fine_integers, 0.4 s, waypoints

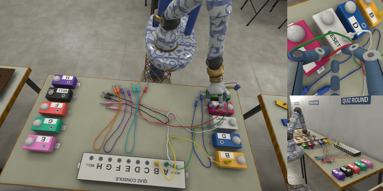R 475 292 107, 58 33 -75, 51 -86 1, 27, tips 0 -19 144, 19 11 146, -20 11 146. Base. Camera 857 -109 844, -49 -1 -87, -7 100 3
47453,29167,10700,-26806,-7465,-10243,2708,0,-1914,14416,1927,1123,14627,-2017,1142,14615,0,0,0

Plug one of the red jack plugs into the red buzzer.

48084,29429,10571,-26788,-7489,-10220,2976,0,-2191,14624,2041,1146,14654,-2043,1169,14627,27,12,-4
